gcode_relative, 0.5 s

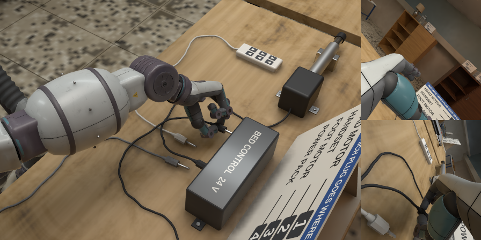R 816 183 37, 56 4 -82, -3 100 2, 3, tips 24 41 133, 27 74 135, 9 56 78. L 588 317 420, 76 -61 -22, -63 -77 -2, 119, tips 21 13 152, 30 -130 154, 6 -130 154. Camera 1165 -461 871, -39 54 -74, 79 62 3

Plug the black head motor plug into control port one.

T1 G91 G1 X7.8 Y1.2 Z1.2 A0.0 B0.0 C0.0 S0.0
